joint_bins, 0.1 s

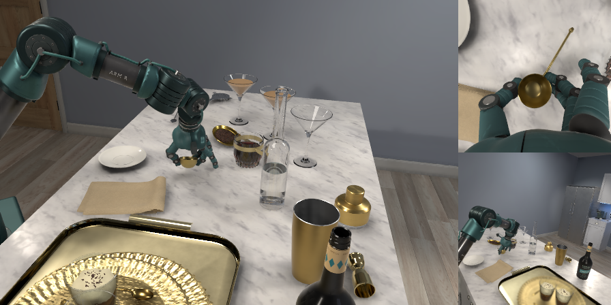R joints 27 33 89 -38 55 21, 602 -142 51, 13 33 -93, 96 -28 3, 38, tips 0 -30 144, 35 77 145, 12 25 146, -12 27 146, -35 77 145. Camera 89 -1104 645, 50 73 -46, 83 -55 3

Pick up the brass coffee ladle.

125 129 127 125 131 122 46 128 128 128 128 128 128 128 128 128 128 128 128 128 128 128
